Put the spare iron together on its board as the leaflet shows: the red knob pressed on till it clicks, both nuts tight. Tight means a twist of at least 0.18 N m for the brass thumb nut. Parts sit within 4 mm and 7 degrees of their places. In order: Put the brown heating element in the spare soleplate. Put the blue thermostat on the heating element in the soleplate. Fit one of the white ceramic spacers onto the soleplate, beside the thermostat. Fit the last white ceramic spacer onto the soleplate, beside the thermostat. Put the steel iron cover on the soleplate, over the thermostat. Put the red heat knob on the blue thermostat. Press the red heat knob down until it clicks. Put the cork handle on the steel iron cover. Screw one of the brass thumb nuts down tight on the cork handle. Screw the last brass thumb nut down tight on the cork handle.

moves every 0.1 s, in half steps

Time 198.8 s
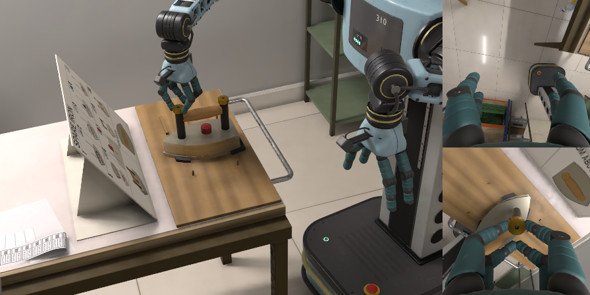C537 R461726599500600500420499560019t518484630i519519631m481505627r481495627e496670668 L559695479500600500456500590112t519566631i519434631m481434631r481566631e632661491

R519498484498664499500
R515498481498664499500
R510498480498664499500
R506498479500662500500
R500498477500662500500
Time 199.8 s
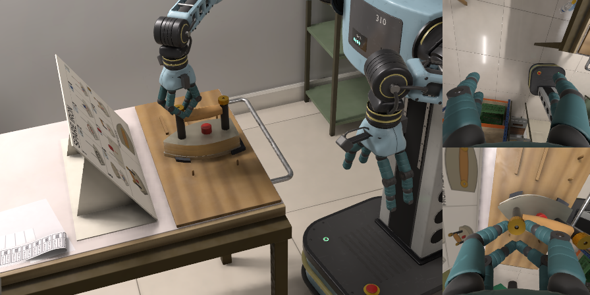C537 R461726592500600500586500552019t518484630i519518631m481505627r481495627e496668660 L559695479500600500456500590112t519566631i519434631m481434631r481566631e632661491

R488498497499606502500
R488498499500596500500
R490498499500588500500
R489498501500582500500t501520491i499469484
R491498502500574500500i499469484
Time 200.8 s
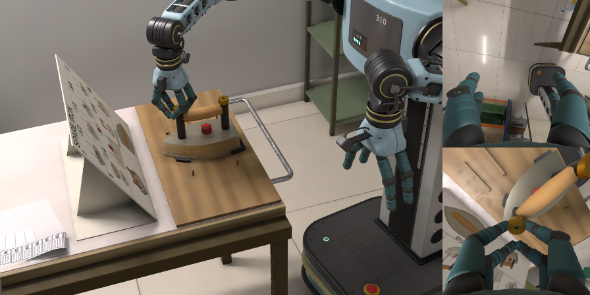C537 R457726592500600500591500458018t518484630i519518631m481505627r481495627e496667657 L559695479500600500456500590112t519566631i519434631m481434631r481566631e632661491

Ri498469484
Ri498469484
Ri498469484
Rt501515494i498476489m500487493r500513493
Rt500505498i499492497m500496498r500504498
Rt500499500i500501500m500501500r500499500
Rt500497500i500503500m500503500r500497500
R501498502t500496500i500505500m500505500r500495500
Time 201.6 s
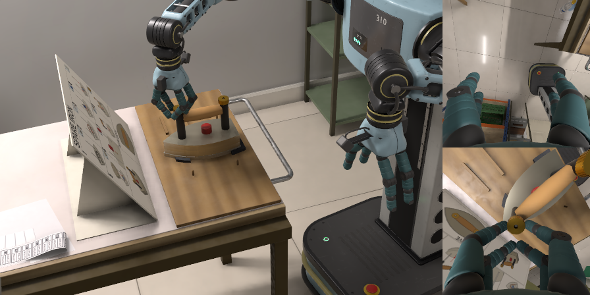C537 R457726591500600500590500457024t518480631i519520631m481508627r481492627e496667657 L559695479500600500456500590112t519566631i519434631m481434631r481566631e632661491

Rt501492500i500509500m500514502r500486502
Rt501492500i500505500m500515503r500485503
Rt501496500m500513503r500487503
Rm500508502
Rt500501500r500496501
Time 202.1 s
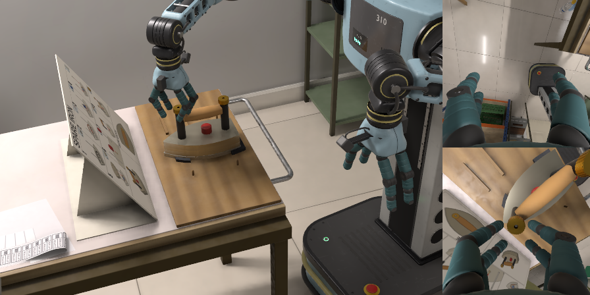C537 R457726591500600500590500456037t519473631i519526631m481524631r481476630e496667657 L559695479500600500456500590112t519566631i519434631m481434631r481566631e632661491

hold
Rm500502500
Rr500499500
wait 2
R501480502
R501460502
R503434503
R510416503
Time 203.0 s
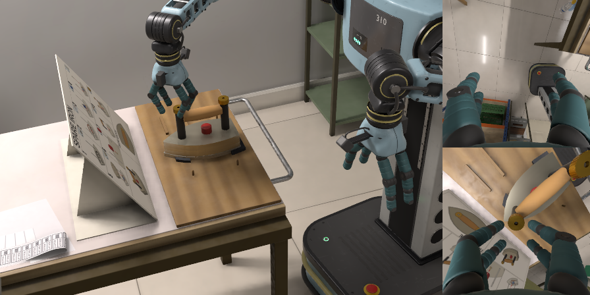C537 R457722591500600500590500456037t518474631i519526631m481526631r481475631e497666657 L559695479500600500456500590112t519566631i519434631m481434631r481566631e632661491

R523410506
R541408509
R567418514
R585432517
R584448518
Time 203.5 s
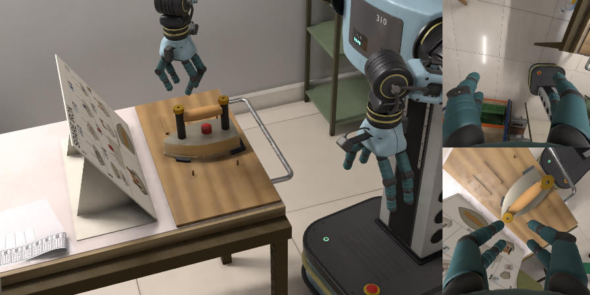C537 R463707592500600500590500456037t518474631i519526631m481526631r481475631e498659662 L559695479500600500456500590112t519566631i519434631m481434631r481566631e632661491

R573462515500500500500
R549478511
hold
hold
hold
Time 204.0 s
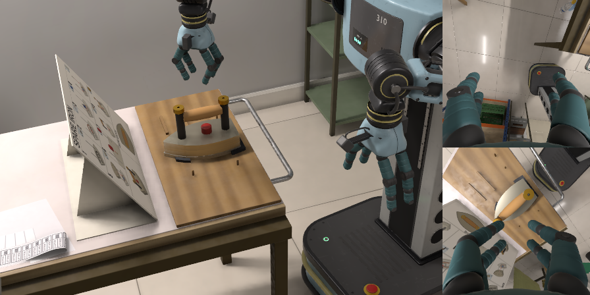C537 R474701594499600500590501456036t518474631i519526631m481526631r481475631e499656666 L559695479500600500456500590112t519566631i519434631m481434631r481566631e632661491

hold
hold
hold
hold
hold
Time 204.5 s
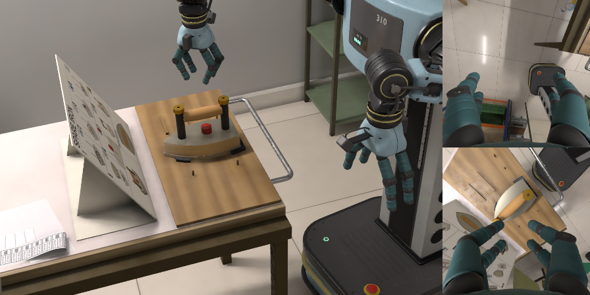C537 R474701594500600500590500456036t518474631i519526631m481526631r481475631e499656666 L559695479500600500456500590112t519566631i519434631m481434631r481566631e632661491

hold
hold
hold
hold
hold
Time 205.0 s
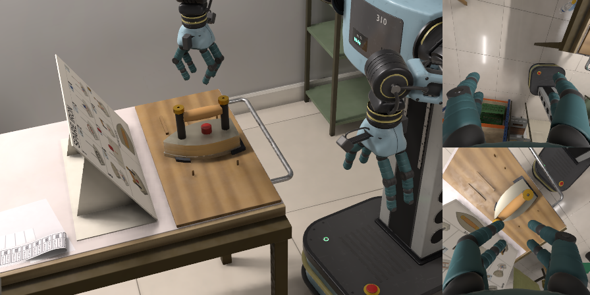C537 R474701594500600500590500456036t518474631i519526631m481526631r481475631e499656666 L559695479500600500456500590112t519566631i519434631m481434631r481566631e632661491

done
